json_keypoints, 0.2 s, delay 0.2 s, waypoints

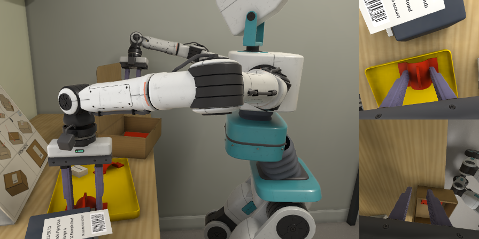R 578 -278 968, 0 37 -93, -100 1 1, 38. L 465 436 821, 0 0 -100, 95 32 0, 52. Base. Camera 181 967 1201, 12 -96 -27, -99 -14 3
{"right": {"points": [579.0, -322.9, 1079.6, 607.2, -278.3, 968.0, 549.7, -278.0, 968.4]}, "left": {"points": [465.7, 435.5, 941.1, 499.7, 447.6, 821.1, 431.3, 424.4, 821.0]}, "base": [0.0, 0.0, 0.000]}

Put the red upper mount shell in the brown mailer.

{"right": {"points": [579.4, -323.1, 1079.5, 607.2, -278.1, 968.0, 549.7, -278.2, 968.5]}, "left": {"points": [465.6, 435.7, 971.9, 496.8, 445.2, 851.8, 434.0, 424.8, 852.0]}, "base": [-0.2, 0.0, 0.000]}
